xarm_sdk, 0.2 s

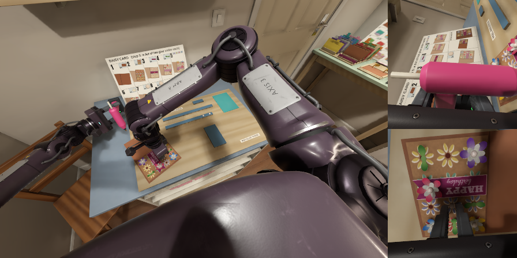R 408 20 40, 0 -1 -100, 94 33 0, 12. L 659 136 144, 51 -85 -11, -21 0 -98, 48. Base. Head -23 55. Camera 123 -26 600, 53 -22 -82, -38 -92 0
right.set_servo_cartesian([407.7, 19.8, 39.7, -179.9, 0.5, 109.3])
right.set_gripper_position(89)
left.set_servo_cartesian([658.9, 136.3, 143.7, -96.3, -10.3, -148.1])
left.set_gripper_position(368)
base.move(0.0, 0.0, 0.0)
head.move(-22.6, 55.0)

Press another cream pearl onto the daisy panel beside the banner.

right.set_servo_cartesian([407.6, 19.8, 39.9, -179.9, 0.5, 109.4])
right.set_gripper_position(0)
left.set_servo_cartesian([659.2, 136.3, 144.0, -96.3, -10.2, -148.1])
left.set_gripper_position(363)
base.move(0.0, -0.1, 0.0)
